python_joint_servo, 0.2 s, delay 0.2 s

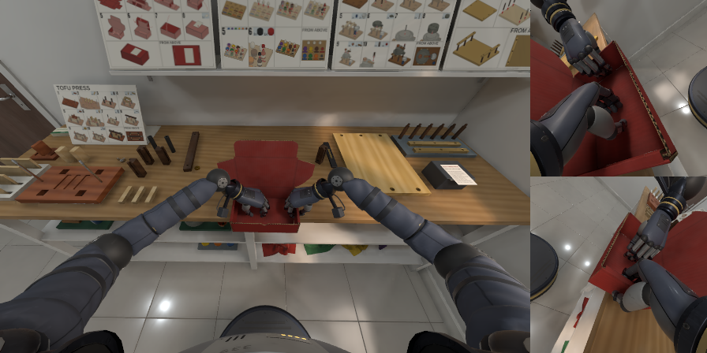R joints 38 39 -52 96 80 -67 -49, 474 -119 871, 0 0 -100, 6 100 0, 4, tips 16 42 121, 20 60 125, 4 61 124, -13 63 121, -28 63 109. L joints 40 28 -56 90 73 -65 -44, 484 37 857, 1 -2 -100, -6 100 -2, 24, tips 15 -30 123, 20 -70 125, 4 -68 125, -12 -69 121, -27 -72 110. Torso joints 762. Base. Head 0 48. Camera 126 0 1472, 67 0 -74, 0 -100 0
right.servo_j([0.664, 0.683, -0.903, 1.675, 1.389, -1.171, -0.854])
right.gripper.move(0.004)
right.move_thumb(0.016, 0.042, 0.121)
right.move_index(0.020, 0.060, 0.125)
right.move_middle(0.004, 0.061, 0.124)
right.move_ring(-0.013, 0.063, 0.121)
right.move_little(-0.028, 0.063, 0.109)
left.servo_j([0.702, 0.484, -0.976, 1.574, 1.271, -1.133, -0.776])
left.gripper.move(0.024)
left.move_thumb(0.015, -0.030, 0.123)
left.move_index(0.020, -0.070, 0.125)
left.move_middle(0.004, -0.068, 0.125)
left.move_ring(-0.012, -0.069, 0.121)
left.move_little(-0.027, -0.072, 0.110)
torso.move(0.762)
base.move(0.000, 0.000, 0.000)
head.move(0.002, 0.839)

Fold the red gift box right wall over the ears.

right.servo_j([0.666, 0.688, -0.900, 1.672, 1.392, -1.175, -0.856])
right.gripper.move(0.000)
right.move_thumb(0.020, 0.073, 0.103)
right.move_index(0.019, 0.037, 0.115)
right.move_middle(0.005, 0.048, 0.119)
right.move_ring(-0.012, 0.059, 0.120)
right.move_little(-0.028, 0.060, 0.109)
left.servo_j([0.692, 0.481, -0.990, 1.552, 1.258, -1.132, -0.788])
left.gripper.move(0.027)
left.move_thumb(0.015, -0.027, 0.124)
left.move_index(0.021, -0.068, 0.125)
left.move_middle(0.004, -0.069, 0.125)
left.move_ring(-0.012, -0.070, 0.121)
left.move_little(-0.027, -0.071, 0.110)
head.move(0.005, 0.838)
